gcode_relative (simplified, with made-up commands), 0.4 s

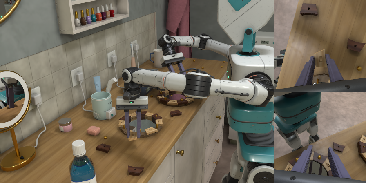R 371 -129 134, -42 49 -76, 76 64 0, 47. L 545 308 65, -1 13 -99, 99 15 1, 32. Base. Camera 276 1338 715, 21 -90 -39, -98 -21 -5

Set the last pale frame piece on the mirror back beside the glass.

T2 G91 G1 X10.2 Y-24.4 Z17.5 A-0.7 B0.2 C16.3 S24.6
